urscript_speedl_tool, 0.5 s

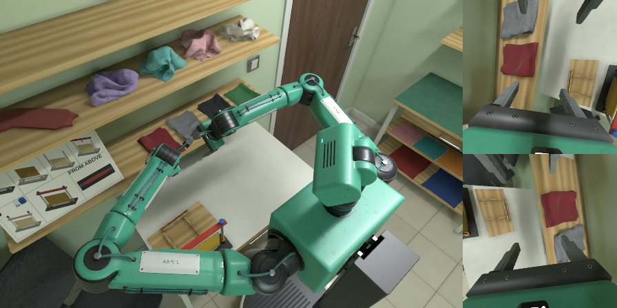R -137 910 794, -53 81 24, -52 -53 67, 87. L -252 912 704, -19 82 54, 49 56 -67, 86. Base. Camera 1405, -1 77 63, 100 1 0

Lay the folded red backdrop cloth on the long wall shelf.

speedl(in_tool([-0.016, -0.012, -0.116, 0.32, -0.01, 0.08]), a=5) # right
rq_move(24) # right
speedl(in_tool([0.005, 0.011, -0.109, -0.33, 0.01, -0.08]), a=5) # left
rq_move(22) # left
set_base([0.000, 0.000, 0.000])
